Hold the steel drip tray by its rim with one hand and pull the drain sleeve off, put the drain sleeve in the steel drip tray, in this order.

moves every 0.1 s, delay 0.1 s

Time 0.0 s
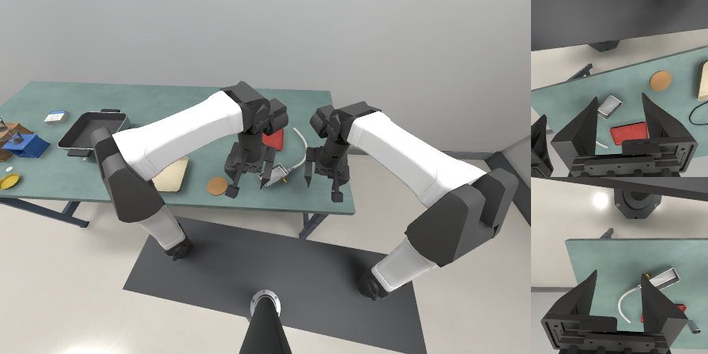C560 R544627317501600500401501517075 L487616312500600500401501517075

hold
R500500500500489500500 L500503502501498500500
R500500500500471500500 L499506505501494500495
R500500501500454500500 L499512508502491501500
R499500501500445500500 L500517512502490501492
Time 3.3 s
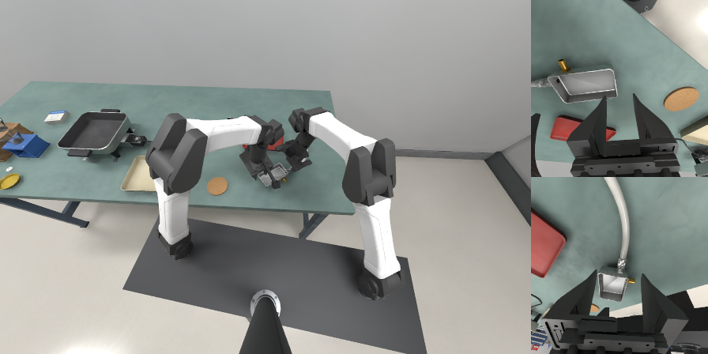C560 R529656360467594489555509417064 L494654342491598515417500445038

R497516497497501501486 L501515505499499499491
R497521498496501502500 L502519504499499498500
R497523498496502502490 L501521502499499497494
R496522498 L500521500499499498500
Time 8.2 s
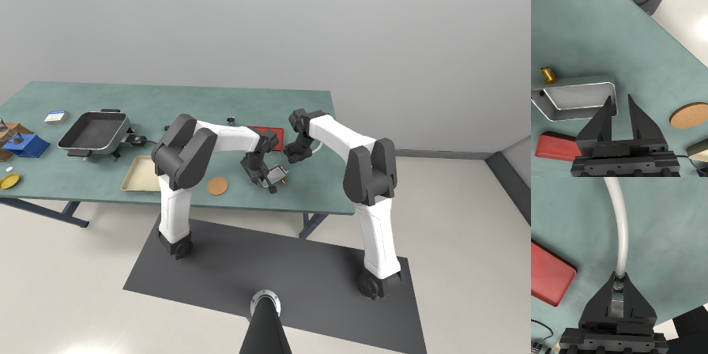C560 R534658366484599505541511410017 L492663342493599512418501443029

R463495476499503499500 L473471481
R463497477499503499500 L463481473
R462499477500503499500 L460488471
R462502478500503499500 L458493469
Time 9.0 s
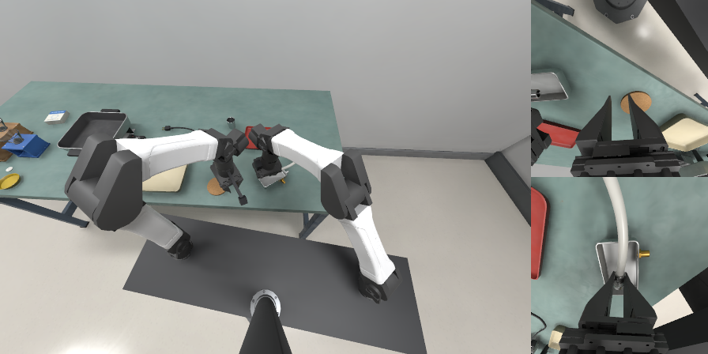C560 R507661349486599502535507407017 L467650324494599513418502443029

R495517497500500499500
R499512499 L499500498
R499509500 L500500499
hold
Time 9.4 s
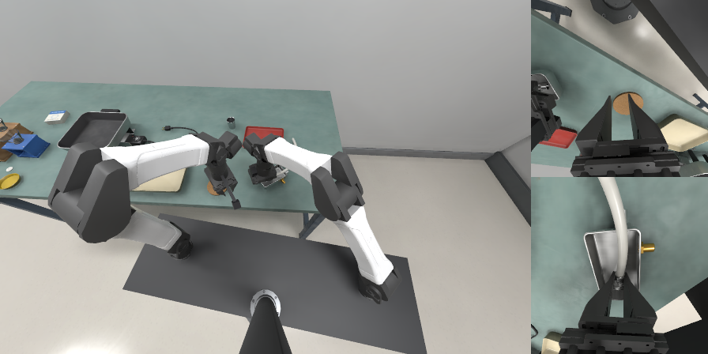C560 R504667347487599502535507407017 L465650322494599513418502443029

hold
R501505500500500499515
hold
R501506500
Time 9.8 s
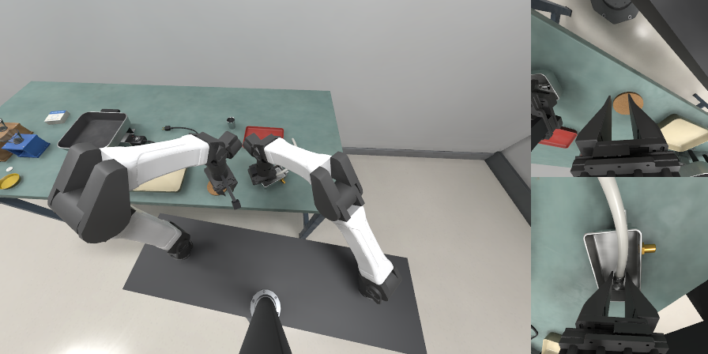C560 R504667347487599503535507407032 L464650322494599513418502443029

hold
R500503499499500500500
R501494499
R503483498
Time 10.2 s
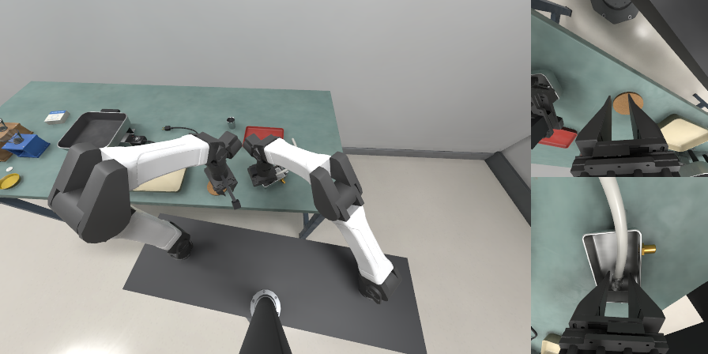C560 R505667347487599502535506406032 L464650322494599513418502443029

R511468500
R520456502
R530453503
R535459503
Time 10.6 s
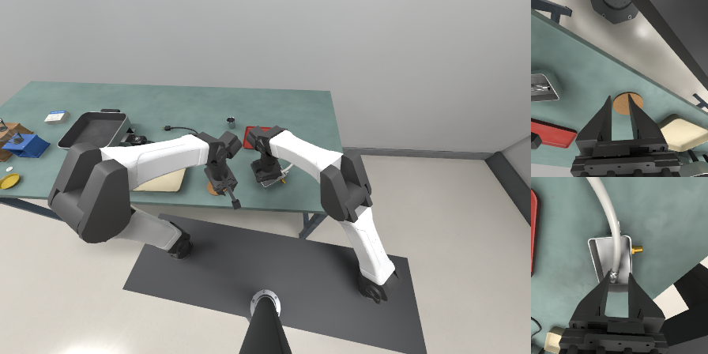C560 R512653348487599502535506406032 L464650322494599513418502443029

R533472501
R525484499
R515492498
R507496499
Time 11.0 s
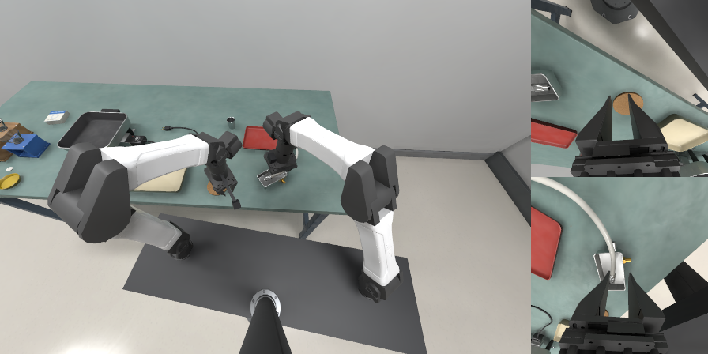C560 R523646348487599502535506406032 L464650322494599513418502443029

hold
hold
hold
hold
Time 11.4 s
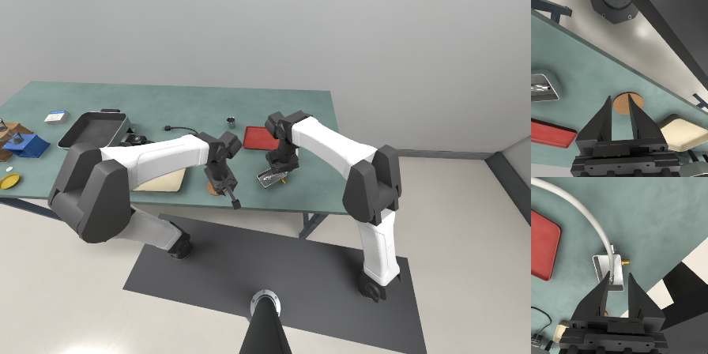C560 R523646348487599502535506406032 L464650322494599513418502443029

hold
hold
hold
hold
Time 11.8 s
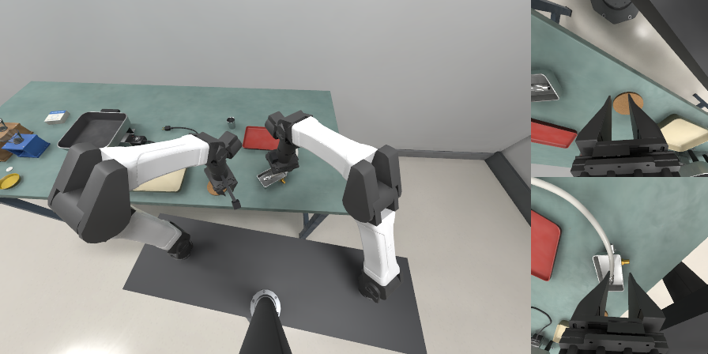C560 R523646348487599502535506406032 L464650322494599513418502443029

done
